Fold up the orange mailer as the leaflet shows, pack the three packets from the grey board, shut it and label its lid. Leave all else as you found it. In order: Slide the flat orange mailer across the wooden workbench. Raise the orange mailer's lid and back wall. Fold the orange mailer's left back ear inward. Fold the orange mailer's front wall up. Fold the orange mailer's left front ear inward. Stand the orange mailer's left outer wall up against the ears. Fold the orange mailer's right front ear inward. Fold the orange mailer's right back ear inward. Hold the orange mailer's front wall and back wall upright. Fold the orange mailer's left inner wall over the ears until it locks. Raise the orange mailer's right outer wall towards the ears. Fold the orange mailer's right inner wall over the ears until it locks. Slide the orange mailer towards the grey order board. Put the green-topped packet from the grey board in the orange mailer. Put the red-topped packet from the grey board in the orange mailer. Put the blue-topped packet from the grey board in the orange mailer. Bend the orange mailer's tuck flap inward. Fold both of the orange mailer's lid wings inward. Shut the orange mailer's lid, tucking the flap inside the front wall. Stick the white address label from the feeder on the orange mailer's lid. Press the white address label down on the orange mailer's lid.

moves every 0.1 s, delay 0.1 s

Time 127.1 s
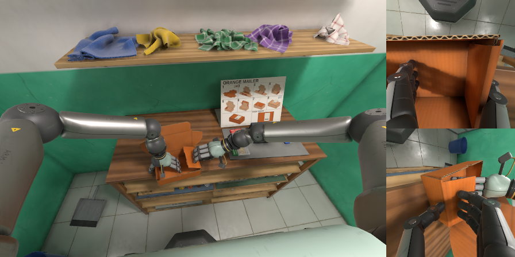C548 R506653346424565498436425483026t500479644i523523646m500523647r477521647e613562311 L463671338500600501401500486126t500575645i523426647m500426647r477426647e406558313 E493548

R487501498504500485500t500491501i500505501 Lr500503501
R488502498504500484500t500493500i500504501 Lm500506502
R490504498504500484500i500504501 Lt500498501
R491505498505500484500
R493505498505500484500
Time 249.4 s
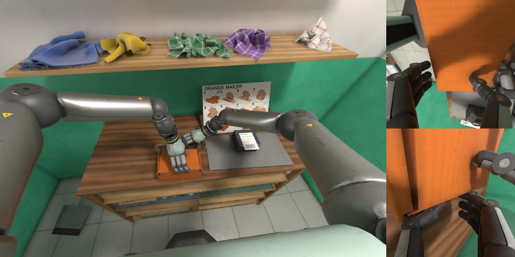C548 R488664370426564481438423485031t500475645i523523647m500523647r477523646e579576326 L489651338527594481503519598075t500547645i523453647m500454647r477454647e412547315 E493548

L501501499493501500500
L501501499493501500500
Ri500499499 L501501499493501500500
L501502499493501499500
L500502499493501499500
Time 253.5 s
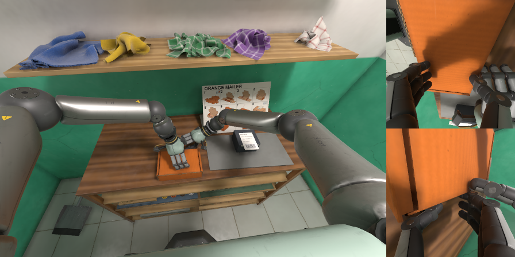C548 R488664369426564481438423485031t500475645i523523647m500523647r477523646e579576326 L487654345526597496494506600076t500547645i523453646m500454647r477454647e410549314 E493548

R513464504501501500500 L491477502502495495500t500492500i500508500m500508500r500508500
R515465499500502500500 L484481504504490491500t500489500i500510500m500511500r500511500
R521471490500506500500 L476485508506485487500t500488500i500511500m500512500r500512500
R527476481500510500500 L470487512508481484500t500488500i500512500m500512500r500512500
R532478475500513500500 L468487514509479482500t500488500i500512500m500512500r500512500
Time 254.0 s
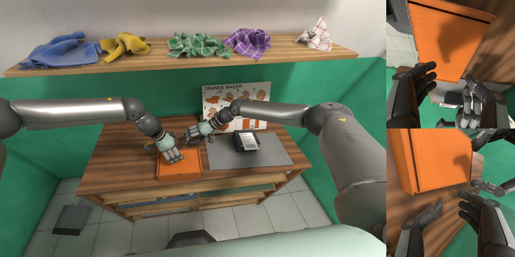C548 R498647368425564487437423489031t500475645i523523647m500523647r477523646e593567323 L479644348540591508476501597053t500537645i523465646m500466647r477466647e394548306 E493548

R534478472500515500500 L469486513510479482500t500498500i500501500m500501500r500501500e451515454
R534479471500515500500 L474488511509482485500t500486497i500507499m500508498r500508498
R533480471500514500500e542489462 L480491509506486488500t500499500i500501500m500502500r500502500
R528484476500512501500 L489495505503492493500t500496500i500505500m500505500r500505500
R523487481499510501500 L496499502t500497500i500502500m500501500r500502500
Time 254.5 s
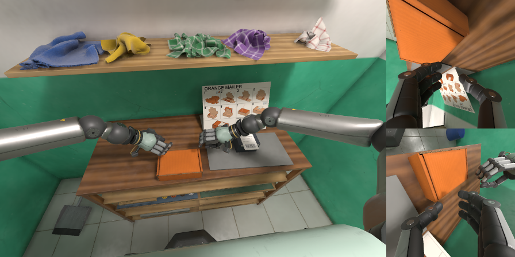C548 R516636354424565508436424506031t500475645i523523647m500523647r477523646e622562303 L465638356555575537445499584033t500526644i523474646m500475646r477475646e371555285 E493548

R513493489499505500500 Lt500484495i500508498m500508498r500508498
R504497496500501500500 Lt500499500i500502500m500501500r500501500
R499499499 Lt500495499i500503500m500504500r500504500
Lt500507502i500498501m500497501r500497501
L500499498t500505502
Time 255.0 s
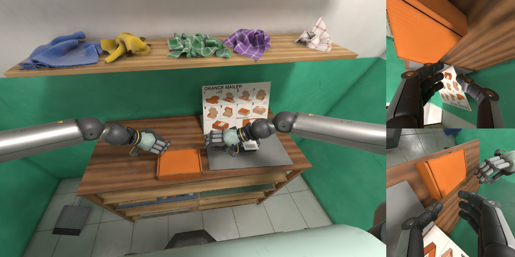C548 R520633350424564513437423511031t500475645i523523647m500523647r477523646e629560294 L464638357555574537445499583023t500520643i523478646m500479646r477479646e369556283 E493548

hold
L501498498
hold
L501499499
hold
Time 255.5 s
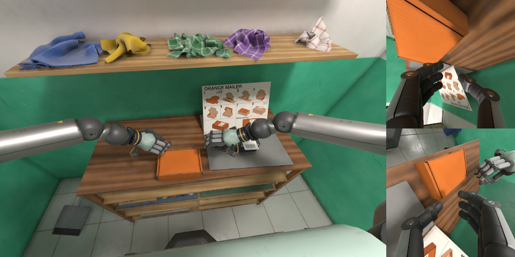C548 R520633350424564513437423511031t500475645i523523647m500523647r477523646e629560294 L465638356555574537445499583030t500524645i523477646m500477646r477477646e369556283 E493548

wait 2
Rt500498501i500504501m500502501r500505501
Rt500485504i500517503m500514503r500517503
Rt500470505i500548500m500532504r500545501
Rt500457501i500567488m500544500r500567488
Rt500460497i500556485m500538497r500562480
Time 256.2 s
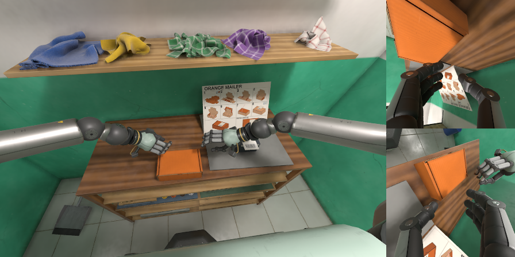C548 R520633350424564513437423511066t500459649i523551651m500543651r477549651e629560294 L465638356555574537445499583030t500524645i523477646m500477646r477477646e370556284 E493548

hold
Rt500484496i500513491r500516489
Rt500493497i500509493r500508494
Ri500508493r500503498
R509499499500502501500t500503499m500498499r500502498
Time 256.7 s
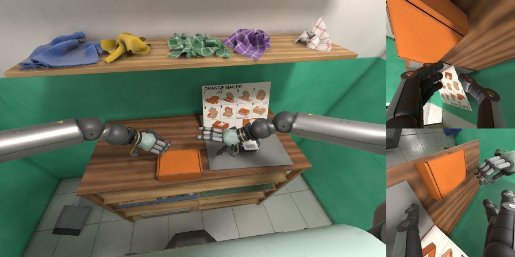C548 R520633350424564513437423511126t500425646i523599633m500573647r477602630e629560294 L465638356555574537445499583030t500524645i523477646m500477646r477477646e370556284 E493548

R526499498501505504500t500506499m500494499
R540499498502508507500t500509500m500491500
R547499498503509508500t500510500m500490500
R549499498503510508500t500510500m500489500
R549500499503510508500t500508500m500489500
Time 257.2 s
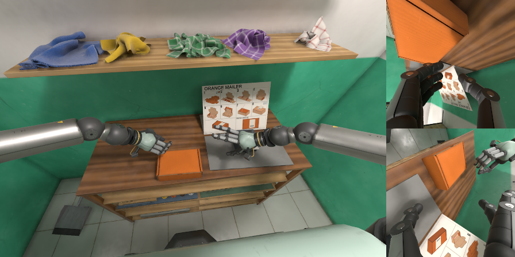C548 R538633350421556524447417516110t500435645i523599632m500563647r477602629e637559280 L465638356555574537445499583030t500524645i523477646m500477646r477477646e369556284 E493548

R548501499503510508500t500507500m500489500
R548502499504510509500t500506500m500489500
R547503499505510510500t500506500m500489500
R548505499506510511500t500507500m500489500
R546506499506510511500t500508499m500489500
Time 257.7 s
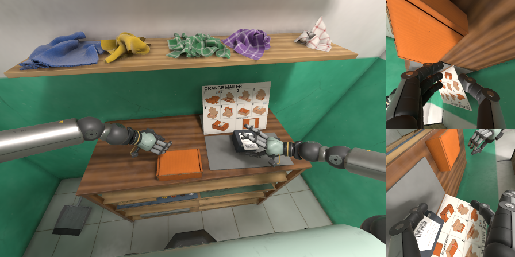C548 R565634351419539543465408518085t500444646i523599632m500546647r477602629e642555262 L465638356555574537445499583030t500524645i523477646m500477646r477477646e369556284 E493548

R547506499506511511500t500509500m500488500
R543505500507510510500t500509500m500488500
R535504499506508509500t500509500m500488500
R523503499504505506500t500509500m500488500
R509500499t500509500m500488500
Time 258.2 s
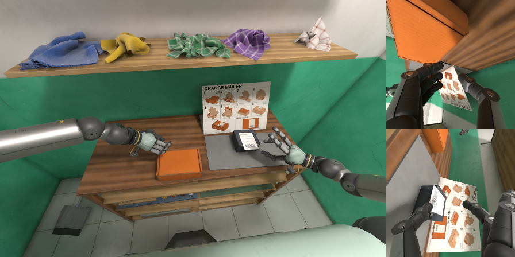C548 R588637350422519560485402512057t500455645i523599632m500530647r477602629e642558261 L465638356555574537445499583030t500524645i523477646m500477646r477477646e369556284 E493548

R501499500501501501500t500509500m500494500
Rt500510500m500494500
R498499499t500511500m500496500
Rt500512500 L499499499
Rt500513500
